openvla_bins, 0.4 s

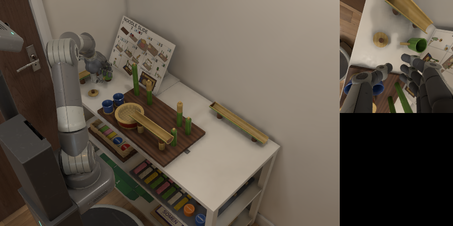R -356 -195 1931, 14 45 88, 37 -85 37, 19, tips 0 -22 176, 30 20 178, 0 21 178, -30 20 178. Base. Camera 1371, 0 -70 -71

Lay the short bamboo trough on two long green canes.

112 116 145 132 91 88 34 128 128 128 128 128 128 128 128 128 128 128 128 128 128 128
